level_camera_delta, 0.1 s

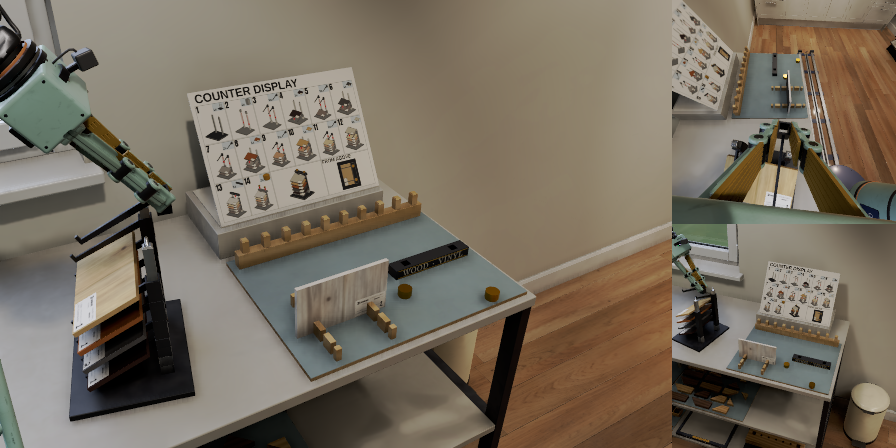R -262 454 820, 55 80 24, 37 3 -93, 22. Base. Camera 809, 1 53 85, 100 -2 0

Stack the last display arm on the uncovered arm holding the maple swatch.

R480508474497508501487 B500500500
